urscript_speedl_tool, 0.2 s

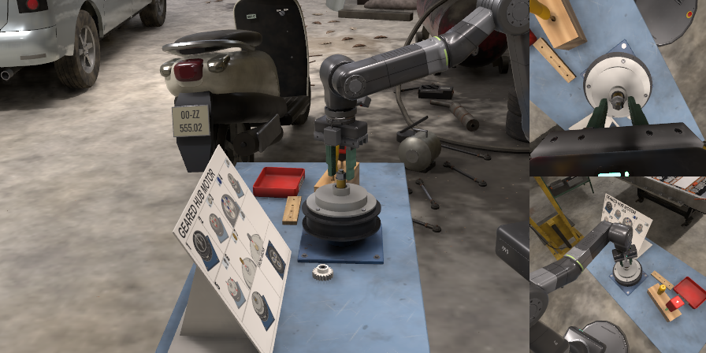R 143 626 1531, 0 100 0, 80 0 -61, 36. Base. Camera 806, -2 38 92, 100 4 0

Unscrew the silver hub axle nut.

speedl(in_tool([-0.003, 0.001, 0.001, 0.00, 0.00, 0.00]), a=5)
rq_move(254)
set_base([0.000, 0.000, 0.00])
